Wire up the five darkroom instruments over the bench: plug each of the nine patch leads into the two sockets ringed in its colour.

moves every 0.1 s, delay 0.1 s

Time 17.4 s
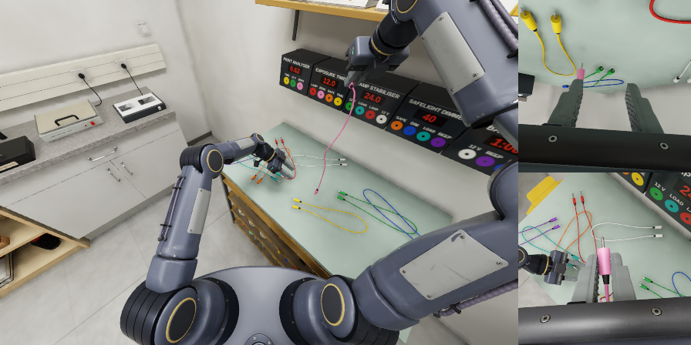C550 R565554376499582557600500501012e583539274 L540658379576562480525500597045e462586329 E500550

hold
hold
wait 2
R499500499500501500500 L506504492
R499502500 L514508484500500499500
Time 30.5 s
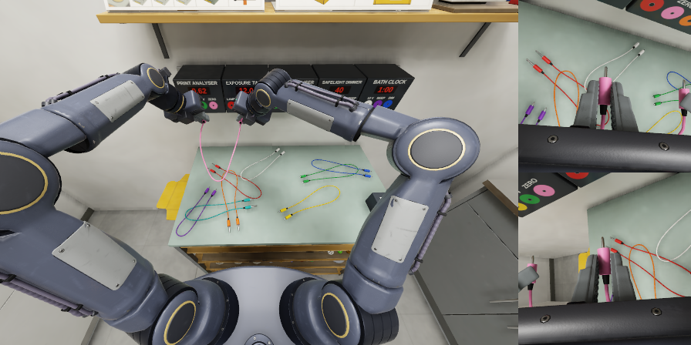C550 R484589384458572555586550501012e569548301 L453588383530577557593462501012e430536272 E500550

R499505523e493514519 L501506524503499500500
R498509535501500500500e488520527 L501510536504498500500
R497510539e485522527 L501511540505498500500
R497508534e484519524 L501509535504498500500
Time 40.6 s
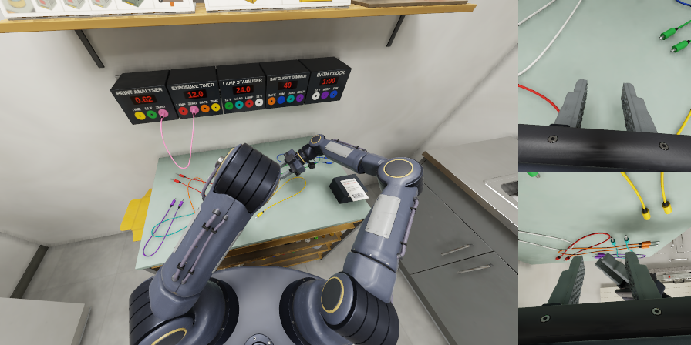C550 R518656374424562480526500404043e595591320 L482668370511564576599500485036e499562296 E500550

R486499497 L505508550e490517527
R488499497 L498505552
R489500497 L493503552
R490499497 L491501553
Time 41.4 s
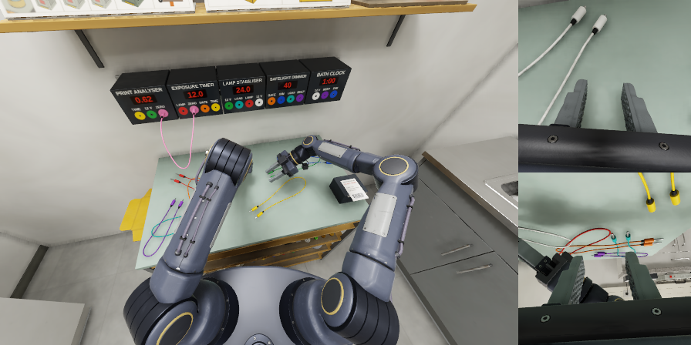C550 R510656372424562480526500404043e592590321 L480673413511564576599500486036e477575320 E500550

R492499497 L489500552
R492499498 L489500549
R493499498 L489499544
R494499498 L490498534
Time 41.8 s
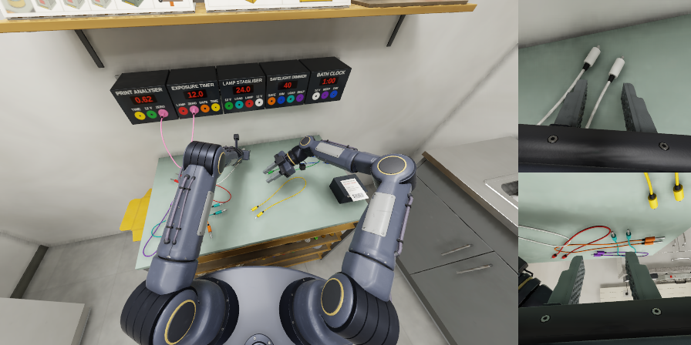C550 R507656371424562479526500404043e591590321 L476673434511564576599500486036e458588330 E500550

L494498521
L498498506
L501499499500500500500
L501498498
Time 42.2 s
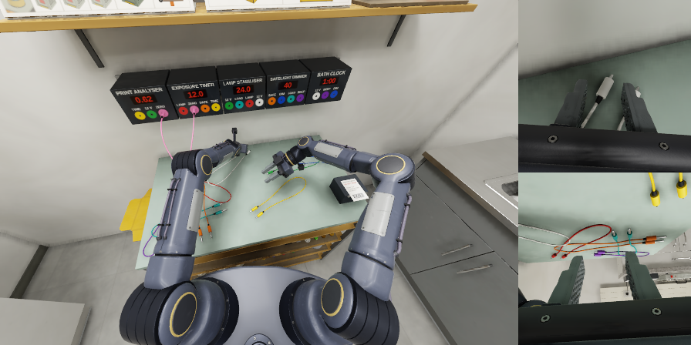C550 R506655371424562479526500404043e590590322 L474673442511564576599500486036e452594332 E500550

hold
L500500499500500500496
L501507502
L502514506501500499494
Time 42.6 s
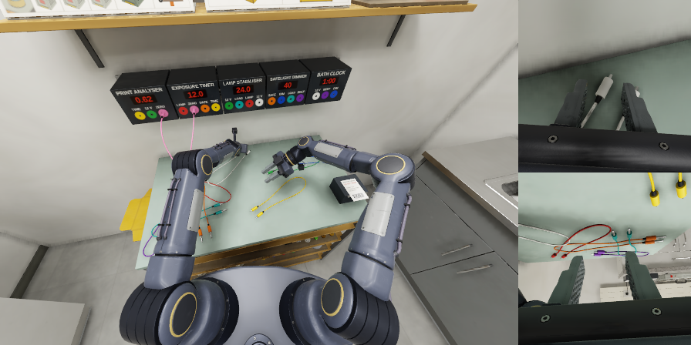C550 R506655371424562479526500404043e590590322 L474673442510565576599500486036e452596332 E500550

L502518507
L501517506
L501513504
L500510502
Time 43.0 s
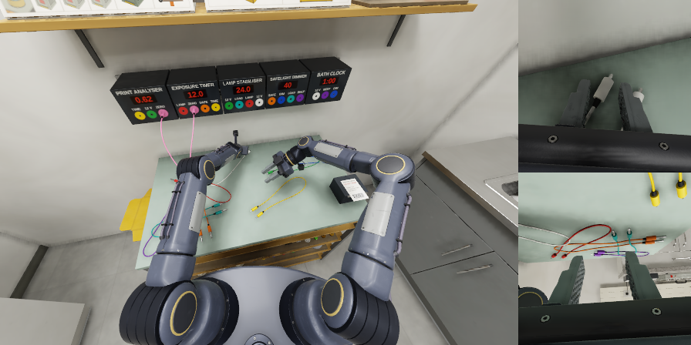C550 R506655371424562479526500404043e590590322 L475681446511564576599500486030e452605334 E500550

hold
hold
hold
L501499498500500500470
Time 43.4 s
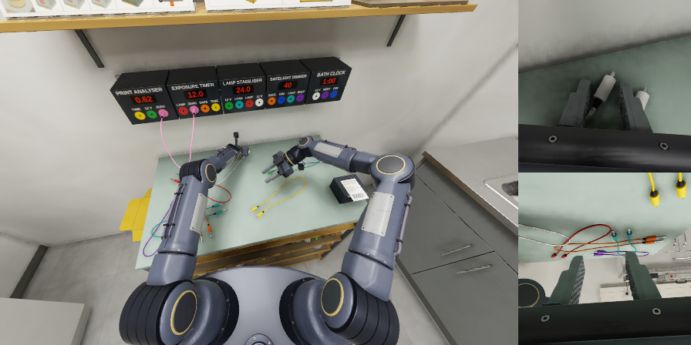C550 R506655371424562479526500404043e590590322 L475683446511564576599500486030e452607334 E500550

hold
hold
hold
hold
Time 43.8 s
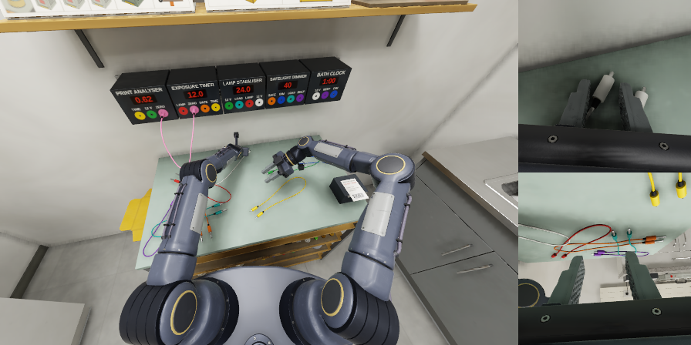C550 R506655371424562479526500404043e590590322 L475683446511564576599500486018e453607334 E500550

hold
hold
hold
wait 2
L498485497
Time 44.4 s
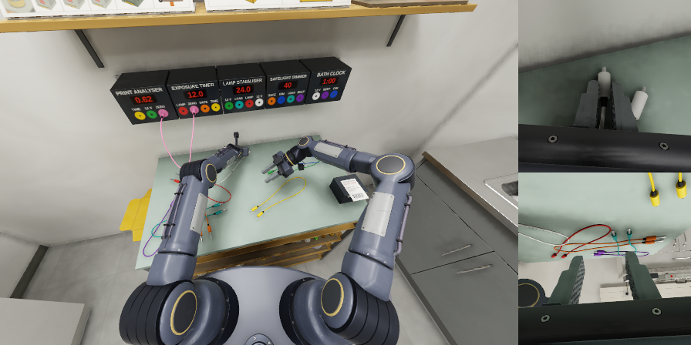C550 R506655371424562479526500404043e590590322 L475683446511564576599500486012e453607334 E500550

L497470493
L496458483
L494457471
L495458462501500500500
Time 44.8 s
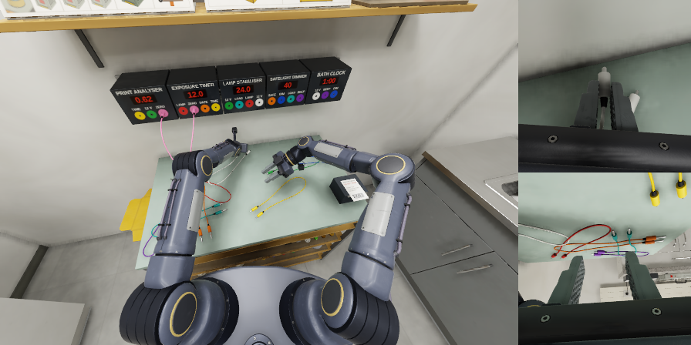C550 R506655371424562479526500404043e590590322 L473669440511564576599500486012e452589330 E500550

L497462457
L499465456501499500500
L499466456501499500500
L500466454501499500500
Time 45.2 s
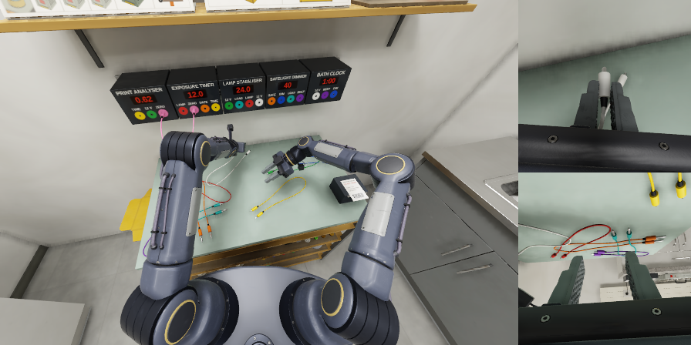C550 R506655371424562479526500404043e590590322 L472653423511562578599500487012e461565318 E500550

L500467454501499500500
L501466453502499500500e519464460
L501466454e516467458
L501465455501499500500e511469456
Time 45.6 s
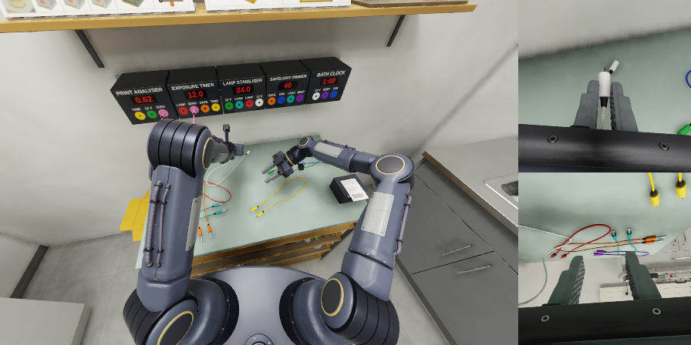C550 R506656371424562479526500404043e590590322 L473640404510560579599500488012e469549301 E500550

L500465456501499500500e504472455
L500464457502499500500e498474453
L499462459502499500500
L498460461502499500500
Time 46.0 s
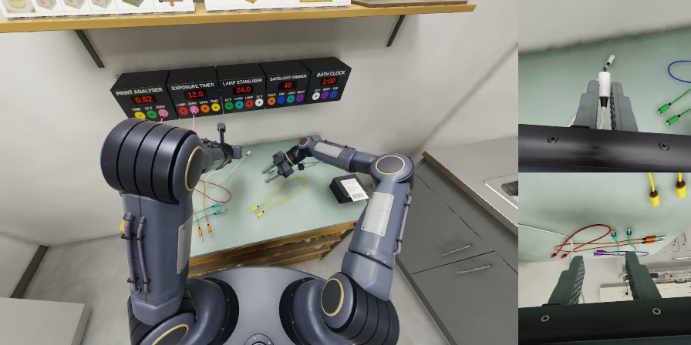C550 R506655371424562479526500404043e590590322 L473625387509558581599500489012e468538281 E500550

L497457463502499500500
L496454465502498500500
L495453470502498500500
L493451475503499501500
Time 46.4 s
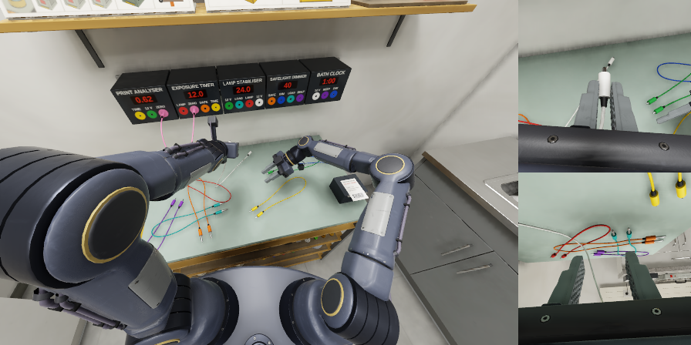C550 R506655372424562479526500404043e590590322 L471607373507556582600499492012e460531259 E500550

L491447479503499501500
L490444484503498500500
L490443489503498500500
L491442494503498500500e470503482
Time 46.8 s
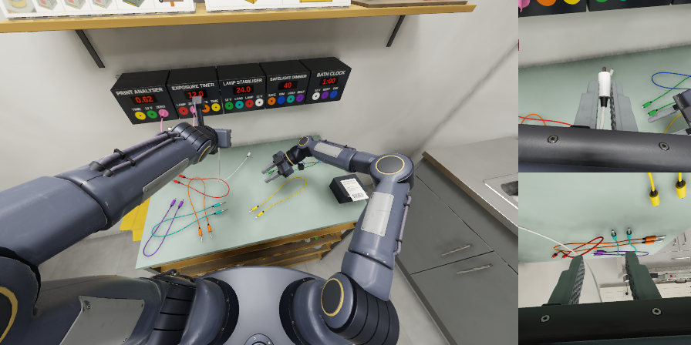C550 R506655372424562479526500404043e590590322 L468586366506553584600499493012e447531244 E500550

L493441497504498500500
L497444502504498501500
L503446506504498501500
L508452513503498500500
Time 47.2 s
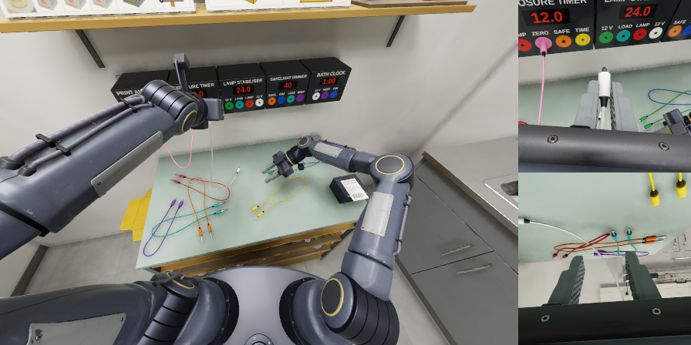C550 R506656372424562479526500404043e590590322 L467563367504549587600500496012e441531241 E500550

L512454517503498500500
L513454518504498500500
L513454514
L511459509503500500500
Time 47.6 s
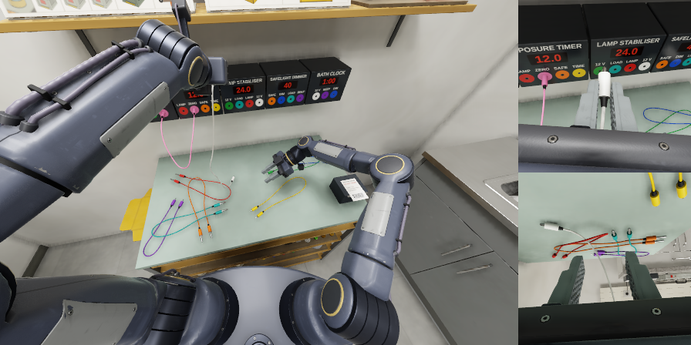C550 R506656372424562479526500404043e590590322 L471544374501546589600500498012e447530248 E500550

L507466505502500500500
L505469502
L504469501501499500500
L503469500
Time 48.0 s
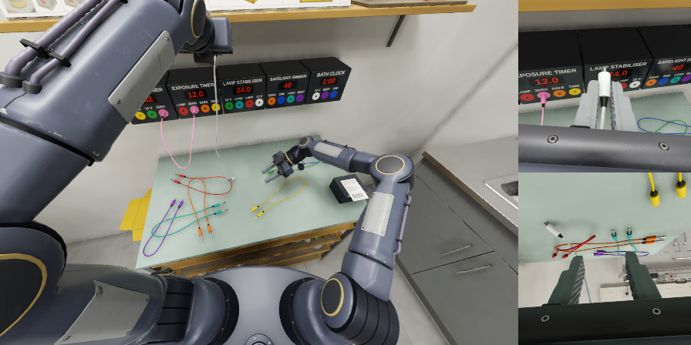C550 R506655372424562479526500404043e590590322 L474531376501545590600500499012e452530252 E500550

L503469499502499500500
L502468498
L502469498
L502469498
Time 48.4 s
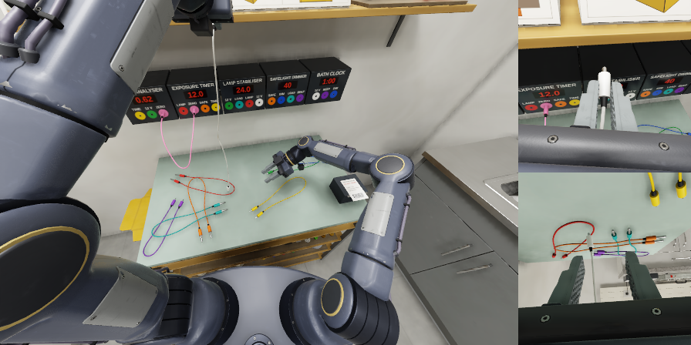C550 R506655372424562479526500404043e590590322 L475518376500543590600500500012e457531257 E500550

L502470498501500500500
L502474498
L501478498
L500487498
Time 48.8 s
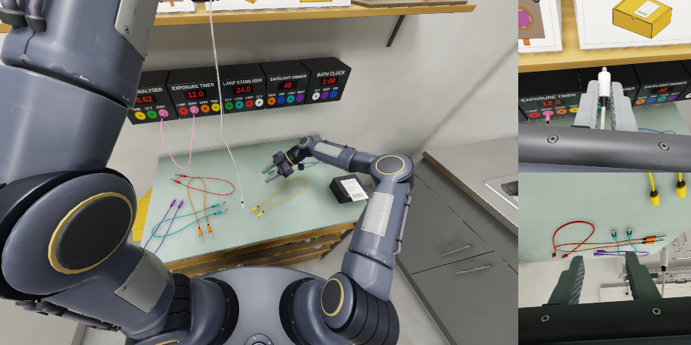C550 R506656372424562479526500404043e590590322 L476507376500543590600500500012e461532264 E500550

hold
hold
hold
hold
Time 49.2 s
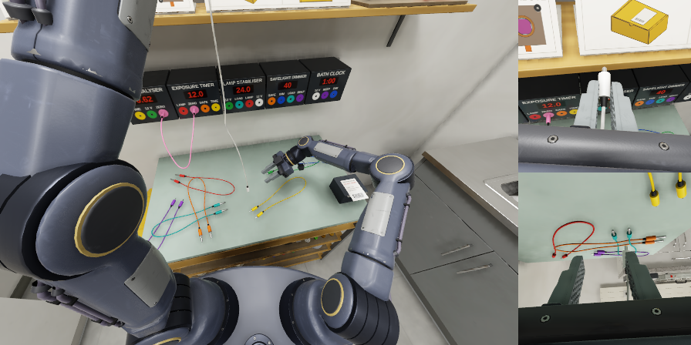C550 R506655372424562479526500404043e590590322 L476506376500543590600500500012e461532265 E500550

hold
hold
hold
hold
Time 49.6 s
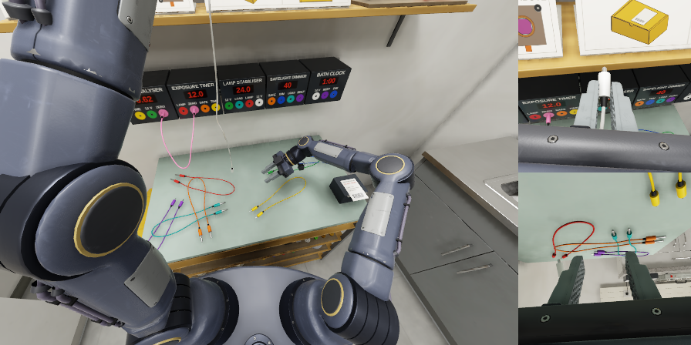C550 R506656372424562479526500404043e590590322 L476506376500543590600500500012e461532265 E500550

hold
hold
hold
hold
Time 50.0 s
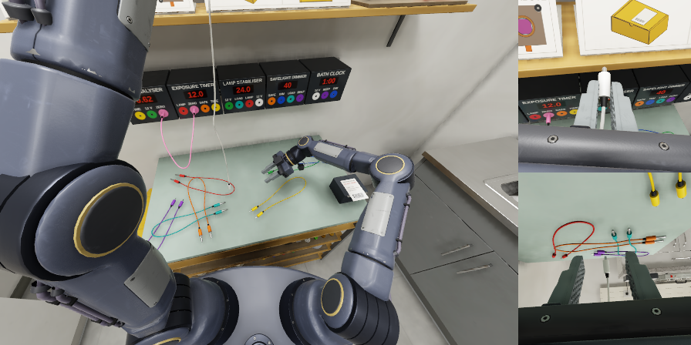C550 R506656372424562479526500404043e590590322 L476506376500543590600500500012e461532265 E500550

hold
hold
hold
hold
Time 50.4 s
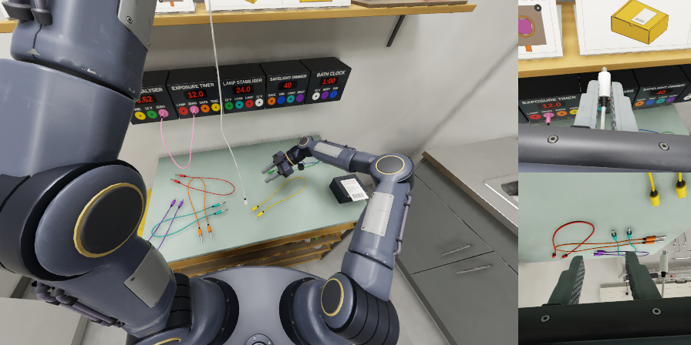C550 R506656372424562479526500404043e590590322 L476506376500543590600500500012e461532265 E500550

hold
hold
hold
hold
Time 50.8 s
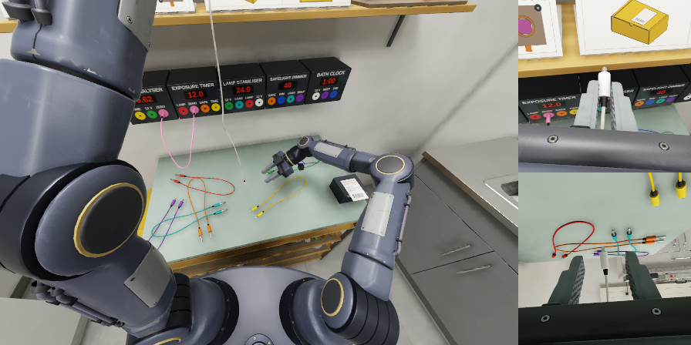C550 R506656372424562479526500404043e590590322 L476506376500543590600500500012e461532265 E500550

hold
hold
hold
hold
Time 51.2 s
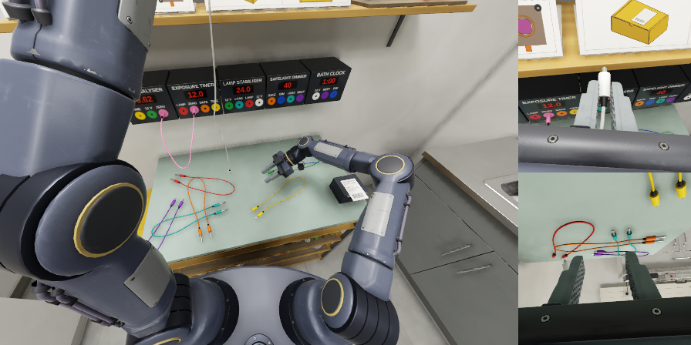C550 R506656372424562479526500404043e590590322 L476506376500543590600500500012e461532265 E500550

hold
hold
hold
hold
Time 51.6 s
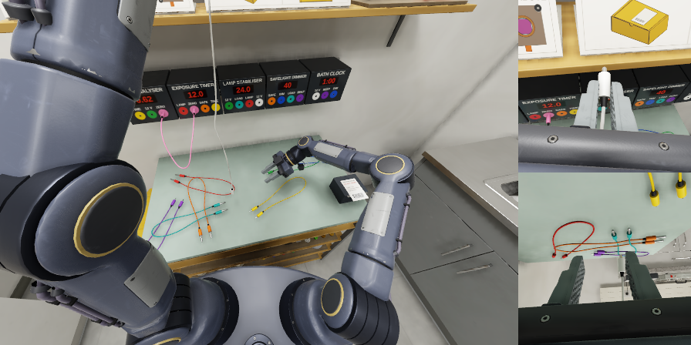C550 R506656372424562479526500404043e590590322 L476506376500543590600500500012e461532265 E500550

hold
hold
hold
hold
